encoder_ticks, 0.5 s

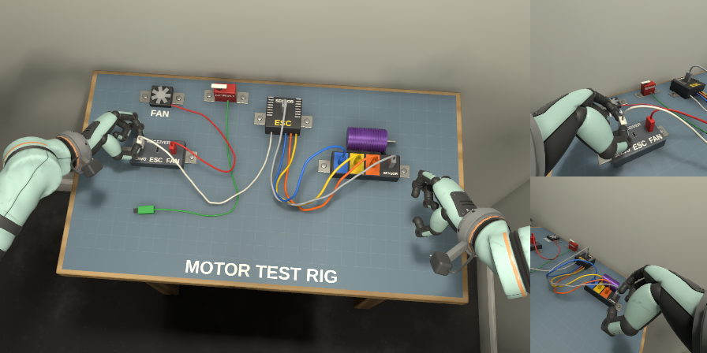R joints 116 91 -75 114 -104 65 -137, 569 -198 159, 4 40 -92, 100 4 6, 16, tips 14 19 91, 14 59 92, 5 36 62. L joints 95 75 -72 78 130 -45 38, 702 238 59, -1 -65 -76, -100 2 -1, 4, tips 15 -26 90, 17 -48 92, 5 -38 53. Torso joints 111. Base. Camera 343 9 979, 31 1 -95, 3 -100 -1
3369,3086,1194,3348,866,2786,487,16,14,19,91,14,59,92,5,36,62,3124,2903,1231,2938,3531,1531,2486,4,15,-26,90,17,-48,92,5,-38,53,111,0,0,2048

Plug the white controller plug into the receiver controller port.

3370,3086,1195,3348,866,2787,487,17,15,19,91,13,59,92,5,36,62,3102,2902,1238,2930,3583,1557,2429,0,15,-29,89,16,-43,89,6,-38,53,111,0,0,2048
